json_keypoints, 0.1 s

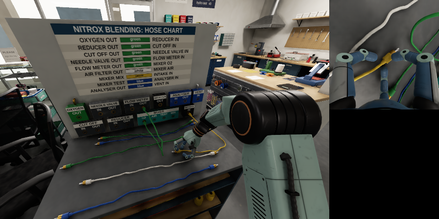R 469 -33 9, 8 52 -85, 91 30 27, 35, tips 0 -25 132, 22 13 132, -22 13 133. Base. Head -17 32. Camera 68 183 562, 81 -25 -52, -30 -95 0
{"arm": {"points": [459.8, -96.3, 110.3, 444.0, -41.7, 1.1, 494.1, -25.2, 15.9], "thumb": [0.0, -25.2, 132.2], "index": [22.5, 13.1, 132.4], "middle": [-21.6, 12.7, 132.8]}, "base": [0.0, 0.0, 0.000], "head": [-0.303, 0.553]}

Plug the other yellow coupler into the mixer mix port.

{"arm": {"points": [459.9, -96.3, 108.7, 447.4, -40.6, 0.4, 491.7, -26.0, 13.6], "thumb": [0.0, -20.2, 133.2], "index": [18.5, 11.1, 132.4], "middle": [-17.6, 9.7, 132.8]}, "base": [0.0, 0.1, 0.000]}
